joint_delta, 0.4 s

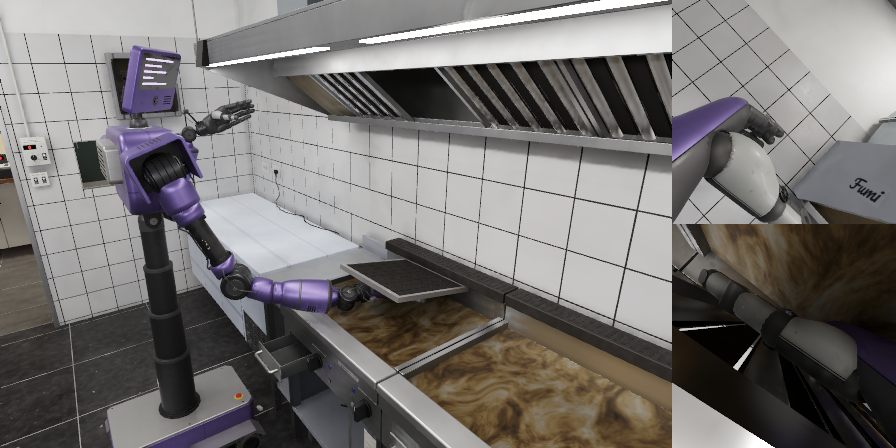R joints 20 8 26 60 -63 29 -120, 959 -667 1059, 75 0 66, 66 -2 -75, 99, tips 204 85 92, 37 210 200, 7 209 200, -22 208 196, -54 204 162. L joints 20 28 25 140 49 -53 82, 660 431 1707, 62 -77 15, -70 -63 -34, 168, tips 26 18 216, 37 -182 218, 7 -183 219, -22 -184 213, -49 -181 180. Torso joints 714. Camera -252 -1957 1845, 51 80 -32, 84 -55 -3

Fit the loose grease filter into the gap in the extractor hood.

R480571404540454446665487t499497505i500497502m500493502r500500500l500500500 L498501502501502500499500i500500500
